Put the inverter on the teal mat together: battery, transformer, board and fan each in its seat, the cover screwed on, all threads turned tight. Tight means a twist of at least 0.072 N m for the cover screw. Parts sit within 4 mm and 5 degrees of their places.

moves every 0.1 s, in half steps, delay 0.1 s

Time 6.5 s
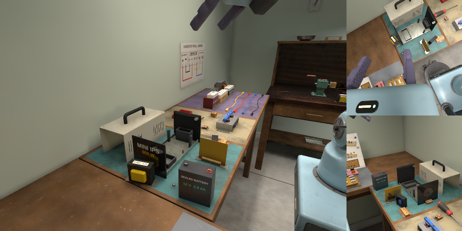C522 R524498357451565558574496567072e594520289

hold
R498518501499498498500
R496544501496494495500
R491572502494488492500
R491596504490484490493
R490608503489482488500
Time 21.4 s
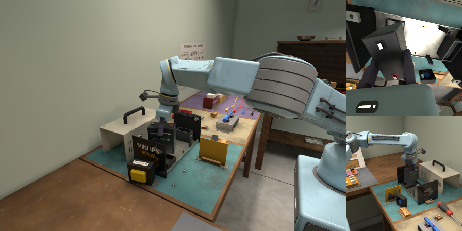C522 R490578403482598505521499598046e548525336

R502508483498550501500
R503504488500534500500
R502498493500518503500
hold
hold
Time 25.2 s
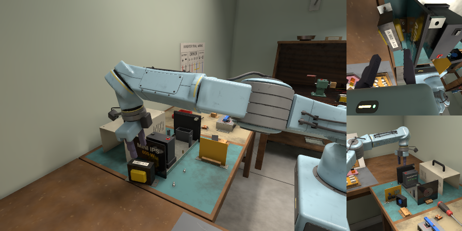C522 R476581375515599506530489595049e543535339

R500514500
hold
hold
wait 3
R500500503
hold
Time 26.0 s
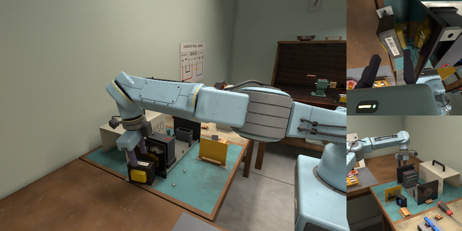C522 R476586375515599506529490595049e543538338

R500500500
hold
hold
R499514498
R499532496
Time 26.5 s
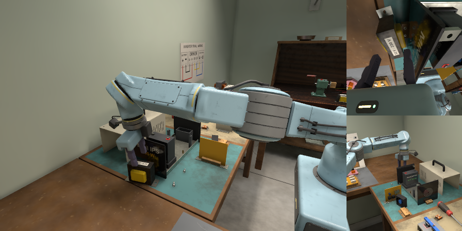C522 R476586375515599506529490595049e542538338

R498536494e496528491
R498528491
R498516494
hold
hold
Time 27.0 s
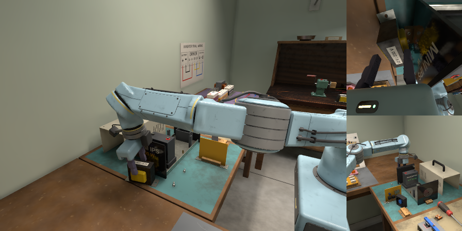C522 R476592374515599506529490595049e542543336

R499502498497498500460
R500502497497498500460
R500502497500500500460
R500500497500500500465
R499500498500500500500
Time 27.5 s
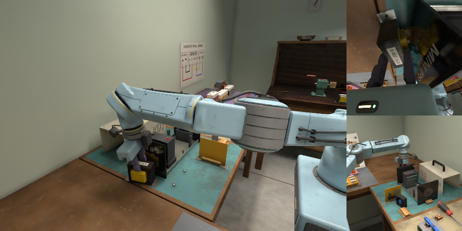C522 R476593374515599506529490595033e542543336

hold
hold
hold
R497474492
R493444488
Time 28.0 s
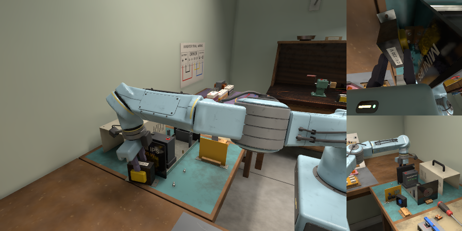C522 R476593374515599506529490595032e542543337

R494408489
R496384495
R498378497
R501382502
R510392520498504501500
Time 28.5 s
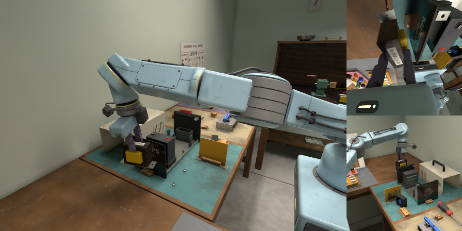C522 R475571372516599506528490595032e543531343

R523406540497508502500
R538440567495512504500
R550472582495514504500e517466499
R556490590495514504500
R556492593494514502500
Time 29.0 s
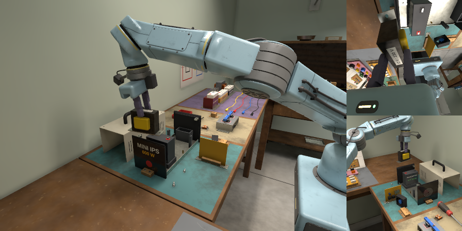C522 R482553385514599502536493593032e547519349

R556490593494514502500
R555494592492514503500
R550510582494514505500
R547530578495514504500
R530562550
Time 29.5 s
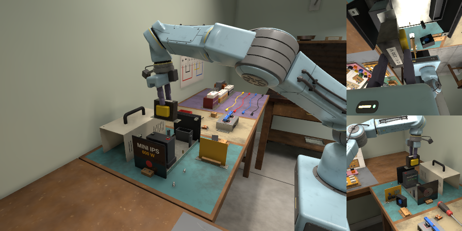C522 R496554409511599496548498588032e549513355

R513586520
R501598502499500498500e471566479
R499592498e474564482
R502572499e483548488
R500550497498500501500e490532493
